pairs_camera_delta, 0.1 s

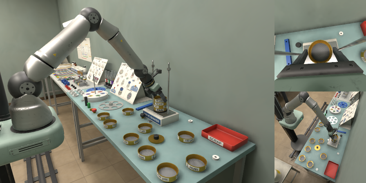R 139 39 1102, 53 68 50, 48 24 -84, 88. Base. Camera 500, -3 -96 -29

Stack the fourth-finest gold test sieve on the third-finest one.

position x=-7 y=-4 z=-6
